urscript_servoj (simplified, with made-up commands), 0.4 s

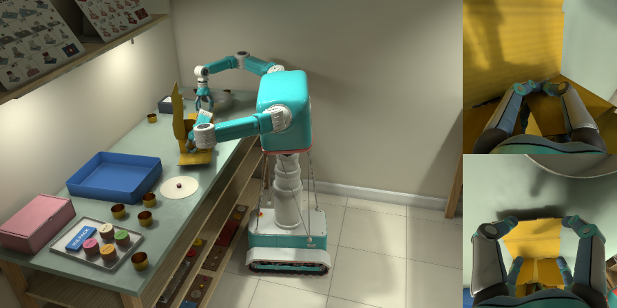R joints 80 67 -67 98 101 -83 -90, 493 -270 82, 0 18 -98, -73 68 12, 90, tips 0 -52 123, 51 0 123, 0 52 123, -51 0 123. L joints 84 45 -80 111 -122 79 135, 504 124 20, 45 0 -89, 61 73 31, 6, tips 0 9 123, 7 0 122, 0 -11 124, -8 0 122. Torso joints 335. Base. Camera -28 1883 1084, 15 -84 -52, -99 -13 -8
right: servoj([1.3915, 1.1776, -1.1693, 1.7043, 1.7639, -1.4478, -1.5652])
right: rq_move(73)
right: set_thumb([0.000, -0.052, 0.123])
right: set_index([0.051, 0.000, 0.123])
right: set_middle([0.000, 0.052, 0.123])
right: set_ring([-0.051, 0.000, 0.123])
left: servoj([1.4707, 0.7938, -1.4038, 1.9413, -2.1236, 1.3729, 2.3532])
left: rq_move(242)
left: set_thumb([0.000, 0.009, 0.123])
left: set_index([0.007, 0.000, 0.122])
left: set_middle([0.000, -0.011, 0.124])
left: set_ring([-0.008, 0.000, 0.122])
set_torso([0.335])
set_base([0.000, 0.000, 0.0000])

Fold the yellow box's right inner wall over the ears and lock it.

right: servoj([1.3345, 1.0601, -1.2031, 1.5096, 1.7525, -1.3936, -1.7866])
right: rq_move(72)
right: set_thumb([0.000, -0.052, 0.124])
right: set_index([0.052, 0.000, 0.123])
right: set_middle([0.000, 0.053, 0.124])
right: set_ring([-0.052, 0.000, 0.123])
left: servoj([1.4513, 0.7800, -1.4351, 1.9444, -2.1932, 1.3689, 2.3804])
left: rq_move(255)
left: set_thumb([0.000, 0.005, 0.120])
left: set_index([0.002, 0.000, 0.119])
left: set_middle([0.000, -0.002, 0.120])
left: set_ring([-0.003, 0.000, 0.120])
set_torso([0.336])
set_base([0.000, 0.000, -0.0003])
